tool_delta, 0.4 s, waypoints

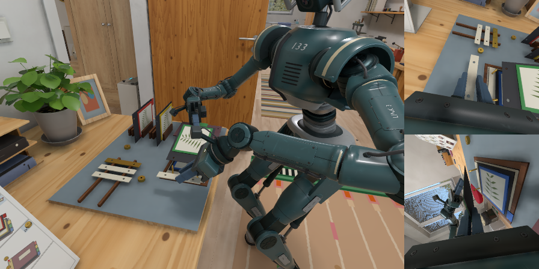R -8 379 724, 12 25 -96, 6 96 26, 4. L -43 404 500, -71 69 16, 22 -1 98, 21. Base. Camera 1255, 1 48 88, 100 -3 0

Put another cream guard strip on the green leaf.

R503501508500500499496 L500500500501500500479 B500500500
